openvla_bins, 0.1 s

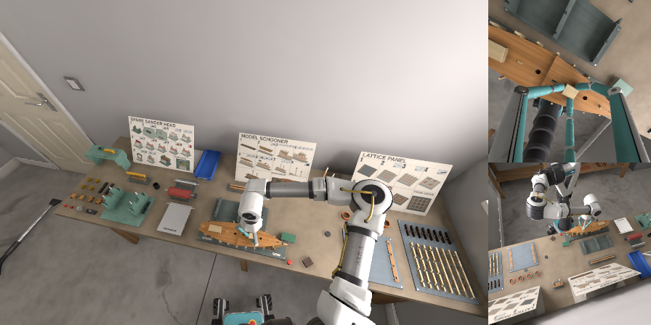R 34 332 900, 4 63 78, 98 14 -16, 26, tips 0 -19 198, 17 10 199, -17 10 198. Camera 1029, 0 -62 -78

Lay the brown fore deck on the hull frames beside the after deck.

129 129 129 128 128 128 16 128 128 128 128 128 128 128 128 128
